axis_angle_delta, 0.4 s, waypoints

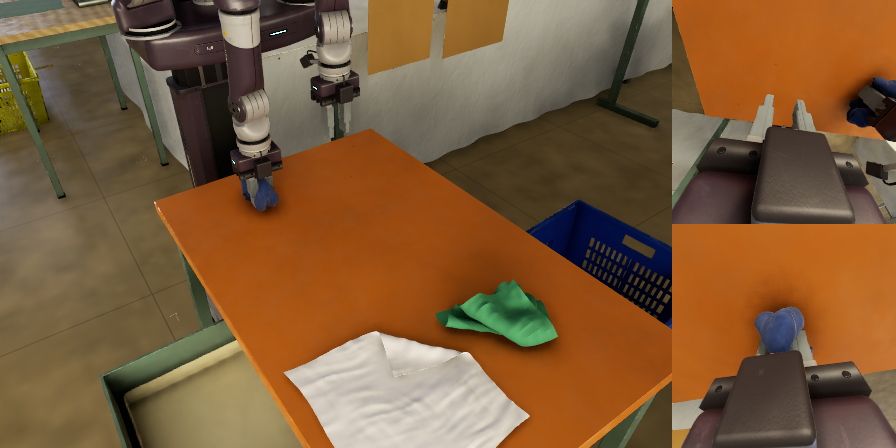R 364 -111 816, 0 0 -100, -8 -100 0, 21. L 361 90 924, 0 0 -100, -1 -100 0, 30. Base. Camera 1256 -465 1481, -67 41 -62, 54 84 -3

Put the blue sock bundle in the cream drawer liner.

right position: 1.1 -2.8 5.5; rotation: -0.01 -0.01 1.00 23.3; gripper: 1.2
left position: 1.9 0.7 0.1; rotation: 0.00 0.00 -1.00 26.7
base: 0.0 0.0 0.0
